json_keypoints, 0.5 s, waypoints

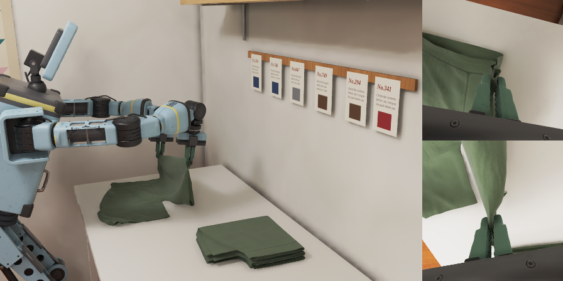R 626 -241 996, -15 1 -99, 99 -9 -15, 6. L 613 182 906, -14 0 -99, 99 0 -14, 9. Base. Camera 70 -2026 1589, 33 91 -26, 94 -35 -3
{"right": {"points": [643.7, -242.3, 1114.7, 613.3, -240.2, 997.9, 638.5, -242.5, 994.1]}, "left": {"points": [629.7, 182.5, 1025.3, 627.5, 182.3, 904.5, 599.0, 182.2, 908.4]}, "base": [0.0, 0.0, 0.000]}

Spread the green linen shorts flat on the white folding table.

{"right": {"points": [570.6, -239.0, 1115.8, 550.6, -238.4, 996.8, 574.8, -239.6, 995.2]}, "left": {"points": [588.7, 182.8, 1041.2, 595.0, 183.5, 920.6, 568.3, 183.4, 922.2]}, "base": [-0.2, 0.0, 0.000]}
